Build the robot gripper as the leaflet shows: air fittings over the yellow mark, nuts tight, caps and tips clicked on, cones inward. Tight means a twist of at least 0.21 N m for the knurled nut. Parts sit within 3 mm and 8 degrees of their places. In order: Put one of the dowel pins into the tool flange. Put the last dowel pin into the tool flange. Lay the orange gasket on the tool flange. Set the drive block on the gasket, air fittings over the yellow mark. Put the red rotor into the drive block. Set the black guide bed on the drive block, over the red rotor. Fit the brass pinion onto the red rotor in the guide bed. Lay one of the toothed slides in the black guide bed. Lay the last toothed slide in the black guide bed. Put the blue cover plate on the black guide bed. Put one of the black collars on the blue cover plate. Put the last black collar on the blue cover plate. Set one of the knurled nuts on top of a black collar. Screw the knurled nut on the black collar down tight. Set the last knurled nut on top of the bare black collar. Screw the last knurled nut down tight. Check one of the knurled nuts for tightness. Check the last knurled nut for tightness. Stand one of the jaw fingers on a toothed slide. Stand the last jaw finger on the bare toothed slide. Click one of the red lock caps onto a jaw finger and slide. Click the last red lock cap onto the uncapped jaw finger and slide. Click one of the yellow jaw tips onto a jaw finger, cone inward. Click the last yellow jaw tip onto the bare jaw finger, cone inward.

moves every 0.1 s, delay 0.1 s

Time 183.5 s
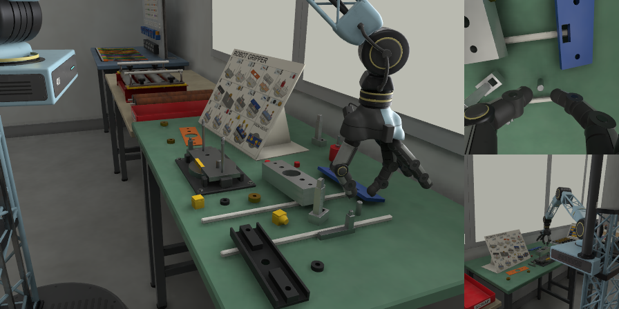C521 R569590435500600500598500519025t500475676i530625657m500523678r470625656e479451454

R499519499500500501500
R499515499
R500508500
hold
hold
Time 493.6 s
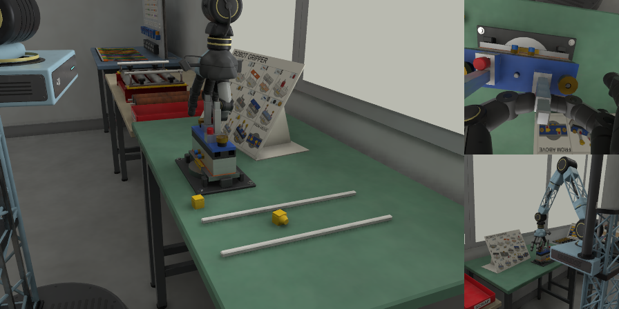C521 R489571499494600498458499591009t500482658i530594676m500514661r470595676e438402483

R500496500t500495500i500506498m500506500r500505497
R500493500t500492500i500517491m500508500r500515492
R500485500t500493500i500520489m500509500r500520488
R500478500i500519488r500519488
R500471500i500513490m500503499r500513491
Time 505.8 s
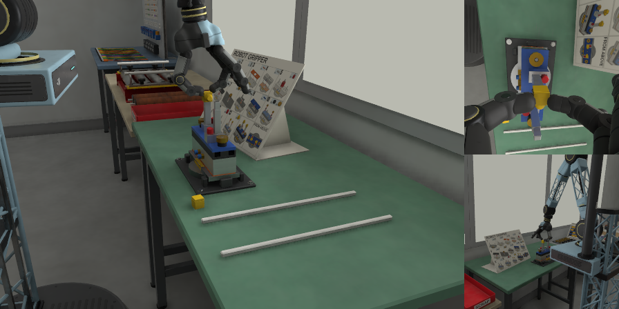C521 R485553497515599507592484536014t500480658i530604672m500517661r470594676e411388487

hold
R500499499t500498500m500502500
R500498499i500501499m500502500r500502499
R500497500t500495500i500503498m500505500r500504498
R499495500500501500500t500495500i500511492m500505500r500516491
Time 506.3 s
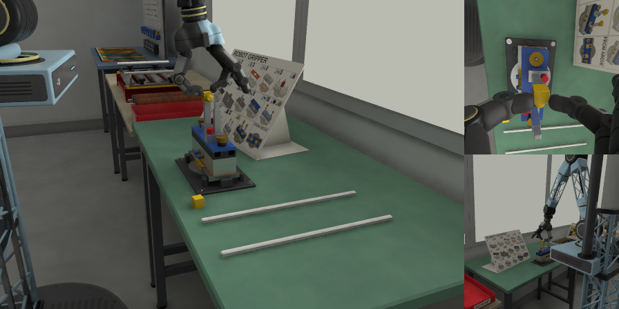C521 R485553497515599507592484536020t500477658i530605672m500520661r470596675e410388487

R498490496500505501500i500513491r500520489
R494486490501510501500t500498500i500513490r500517490
R489488482502518503500i500510492m500501499r500515490
R485494475503527504500i500507494r500510492
R483498471503532505500
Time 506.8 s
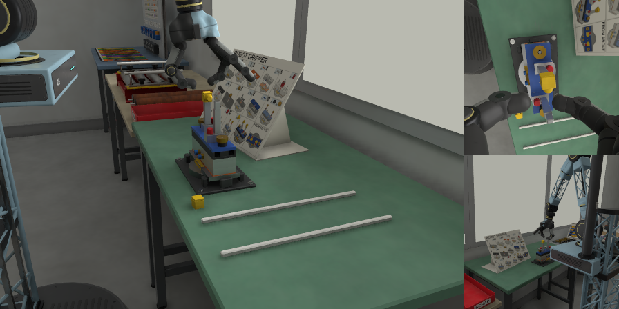C521 R481548491513599506598486517027t500474658i530621660m500524660r470621661e404386486

R481500469502534505500r500503497
R480500468502535505500i500501499r500503497
R481500468502535504500r500503497
R484500470501535504500r500503497
R487500474501534504500r500503497
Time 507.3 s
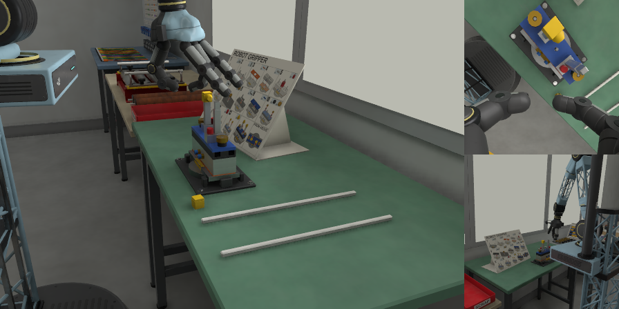C521 R471547473509600504586494450028t500473658i530624657m500524660r470619662e398385483

R494501481501534504500r500503497
R499501485501535503500
R502500487501535502500r500503497
R502500489501535502500r500503497
R502500489501535502500
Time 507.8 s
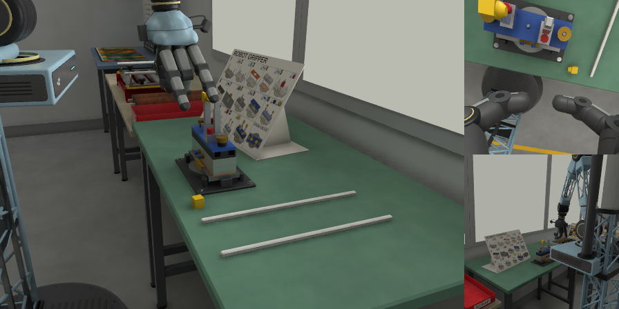C521 R470547465506600503539500408028t500473658i530624657m500524660r470616664e400385483

R503502488501534502500r500505496
R504509487501534502500
R506518485501534502500r500506495e531510511
R510530483501533502500r500505496e546516511
R512539482500531502500r500504496
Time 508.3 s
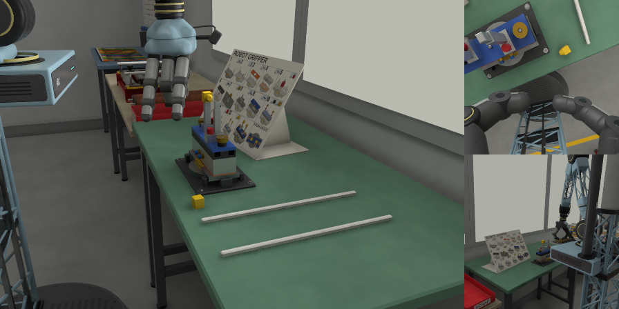C521 R472555458504600502478503403028t500473658i530624657m500524660r470621660e413389487

R513544480500530502500
R513545480500530501500
R513547479499531501500
R514548479499532501500
R514546481499529501500
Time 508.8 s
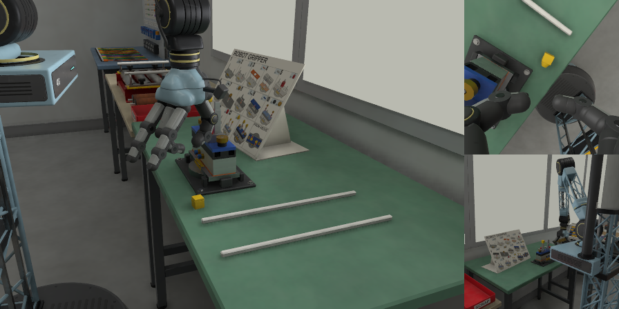C521 R479579447500600501428501430028t500473658i530624657m500524660r470624657e444406485

R511542483499525500500
R507530489499517500500
R503517494500509500500
R501506499
hold
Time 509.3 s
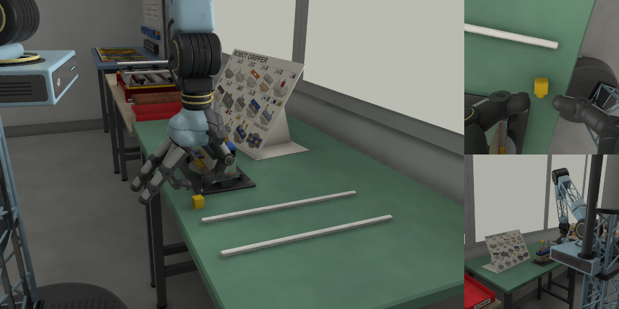C521 R482593442499600500412499452028t500473658i530624657m500524660r470624657e458417482

hold
R500503500
R500508500499500499500
R500515499
R500518500
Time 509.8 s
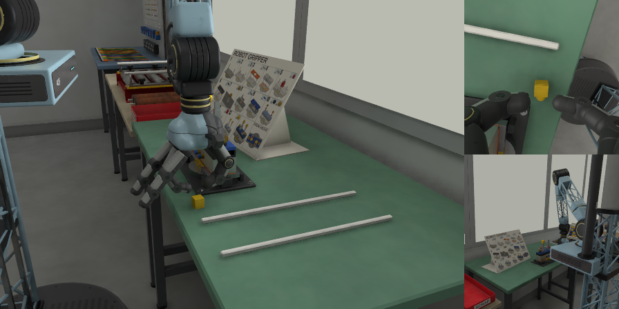C521 R482596442500600500412500452028t500473658i530624657m500524660r470624657e460419478

R500514499
R500508500
R499503501500499499500
hold
R500499499
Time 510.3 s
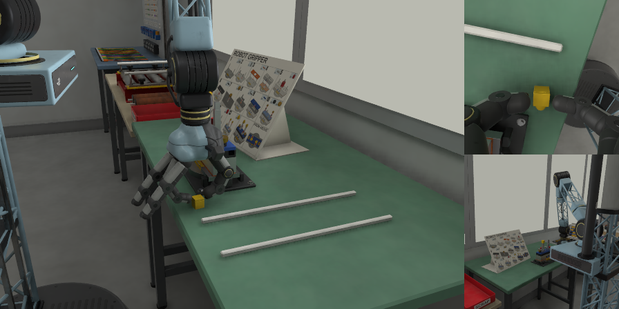C521 R482601442501600499413500451028t500473658i530624657m500524660r470624657e462422475

hold
Rt500502500m500498500
Rt500505500m500495500
Rt500505500
R499500500t500504500m500495500
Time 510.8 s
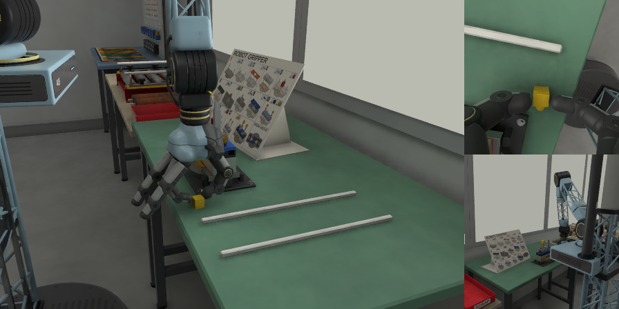C521 R482600441501600500413501451022t500476658i530624657m500521660r470624657e461422474

Rt500503500m500495500
Rt500499500m500495500
Rt500500499m500497499r500499501
Rt500502498i500496504m500496497r500496504
Rt500504498i500493506m500495498r500494505
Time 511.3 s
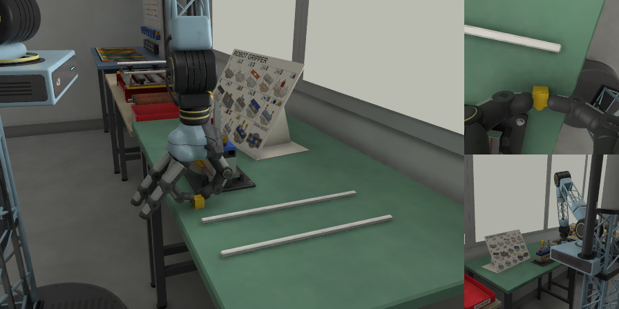C521 R482600441501600500413501451017t500477658i530624658m500517660r470623658e461421474

Ri500494505m500496498r500494505
Ri500497502
Ri500497502r500496503
Ri500496503r500496503
hold
hold
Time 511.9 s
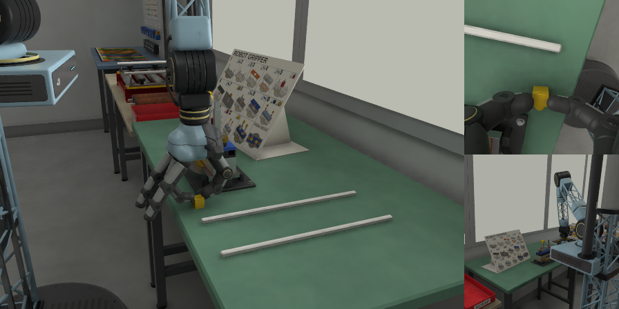C521 R482600441501600500413501451016t500478658i530614665m500517660r470615665e461421474

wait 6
R501498500
R501494501
R501483503
R500470505500501500500t500504499m500495498r500499501
R502457508i500498501r500498502
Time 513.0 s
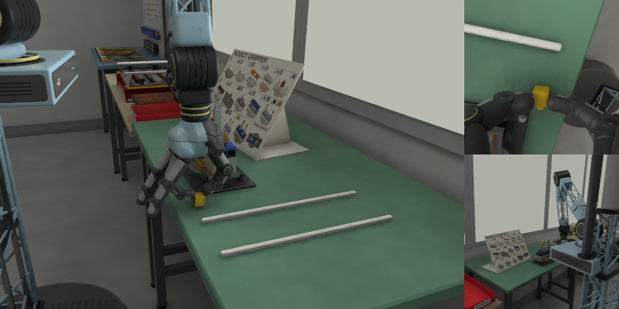C521 R482597442501600500413501451015t500478658i530614666m500517659r470614665e460420477

R502450510500501501500t500505498i500497502m500493497r500497502
R502446511500501501500i500496503r500499501
R502445512500502501500t500506497i500496503m500492496
R503445512i500495503m500491496r500499501
R504445512500501501500t500507497i500497502m500490496r500500499
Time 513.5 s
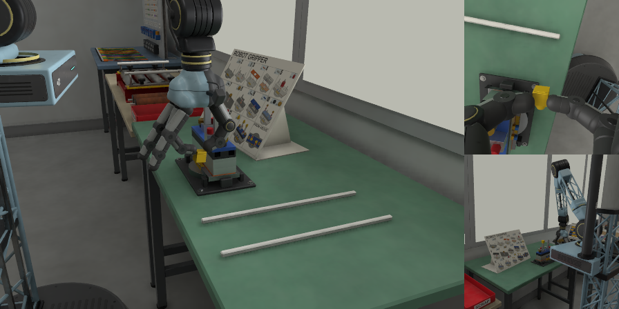C521 R484569448501600500411501454015t500479658i530609669m500517660r470613666e437402497

R503446513500502501500t500508496i500497502m500489495r500499500
R503449515i500496502m500488495
R506460523500503501500
R509473533500505501500t500509495i500496502m500487493r500503498
R512487543499506501500t500510495i500495503m500486493r500503498
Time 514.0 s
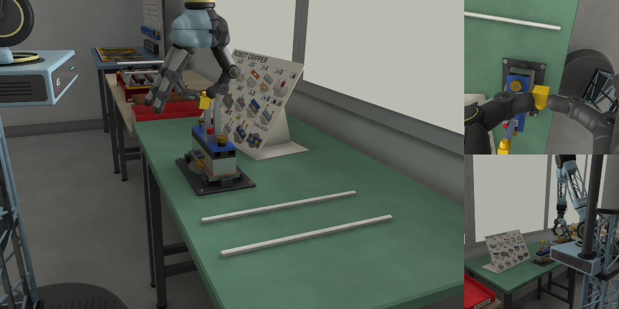C521 R486544457501600500409501458014t500479659i530603672m500516660r470607671e416393504

R513497548499505501500t500510494i500494503m500485492
R511506543500504501500r500502499
R508511532
R504511516i500497501r500501499
R502508506
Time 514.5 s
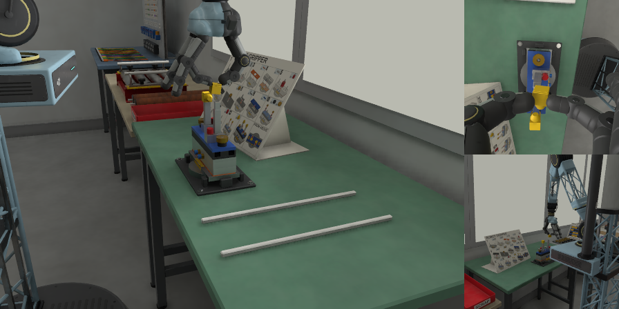C521 R491545477500600499407499464014t500479659i530597675m500516660r470608670e416395514

Rr500499500
Rr500497502
R500500500500501499500r500495503
hold
R500500500500500500500
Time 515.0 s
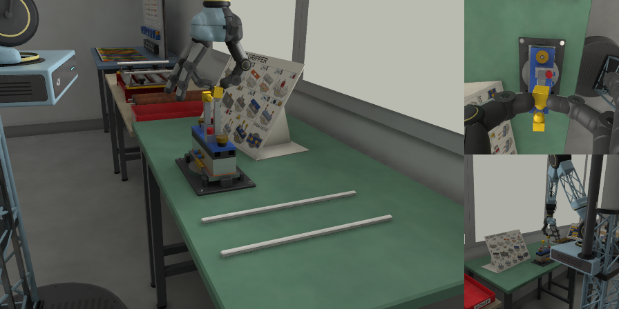C521 R492546478501600499406500465014t500479659i530595676m500516660r470604673e417396514

hold
R499501499501500498500
R499502499501500496500
R498502499502500495500
R499502500502500495500
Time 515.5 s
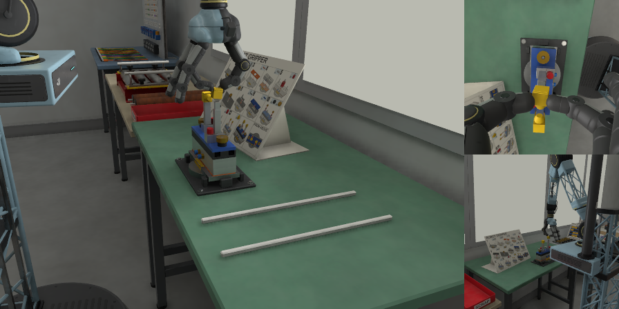C521 R492547478505600501407505465014t500479659i530595676m500516660r470602673e416394512

R499502500502500495500
R499502500501500495500
R499502500501500495500
R499503500502500495500
R500504500
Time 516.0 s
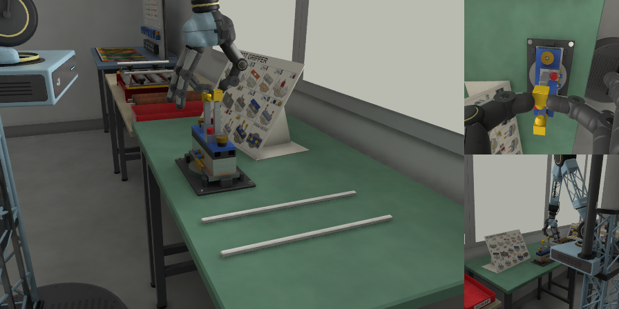C521 R491548478513599503407513465014t500479659i530595676m500516660r470602673e413392508

R500504499
R500505500
R500505500
hold
hold
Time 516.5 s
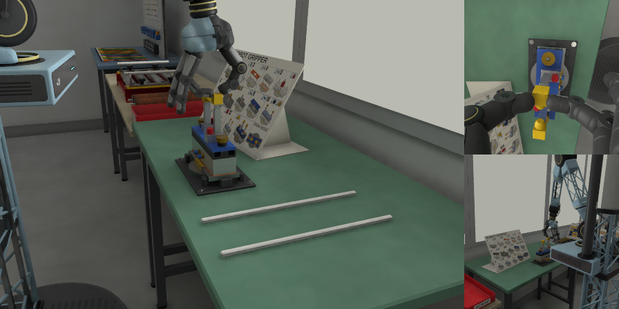C521 R491550478515599504408515465014t500479659i530595676m500516660r470602673e414393506

hold
R500503501t500515491i500501500m500479488
R500505501500501500500t500517490m500476486r500499500
R500507500m500475485
R500507500t500518489i500499500r500498501
R500506500r500496502
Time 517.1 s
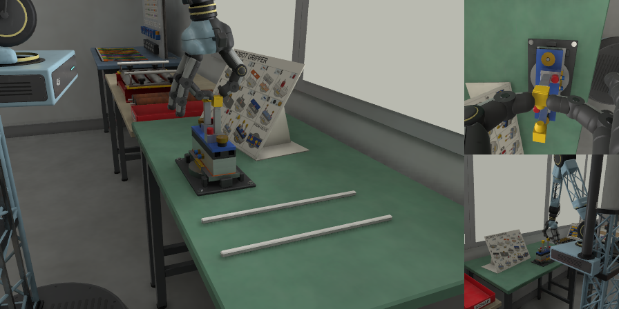C521 R491552478515599504407515466014t500479659i530596676m500516660r470601674e416393506

R500506501
R500508501
R500509500
R500510500
R500508500
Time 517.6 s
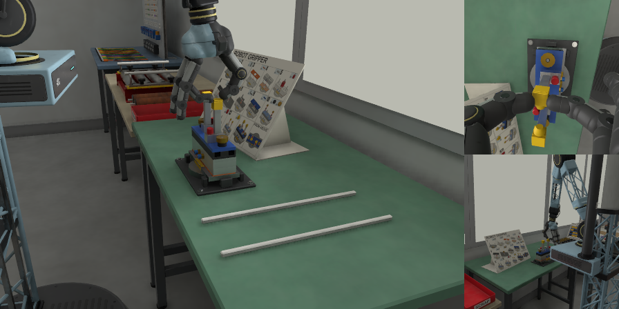C521 R491554478515599504407515466014t500479658i530595676m500516660r470598675e417394506

R500509501
R500510501
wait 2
R500507501
R500504501
R500502501
R500500501
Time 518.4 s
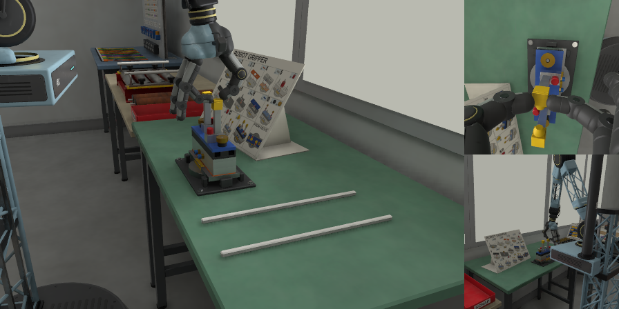C521 R491554478515599504407516466015t500479658i530595676m500516659r470598675e417394506

R500499500
R500499500
hold
Rt500517490m500474484r500498500
hold
Rm500474483r500498501
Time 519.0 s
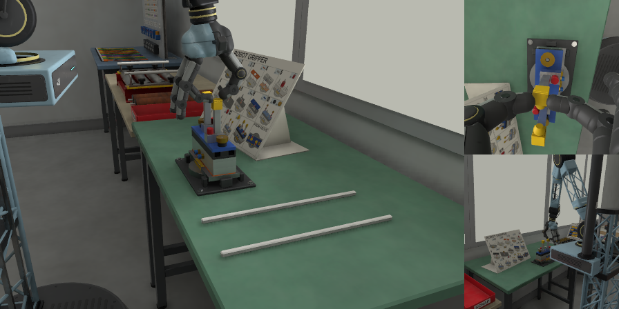C521 R491553478515599504407515466014t500479659i530595676m500516661r470595676e417394506

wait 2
R500499500
R500498500499500500500
hold
R500499501
R500500500
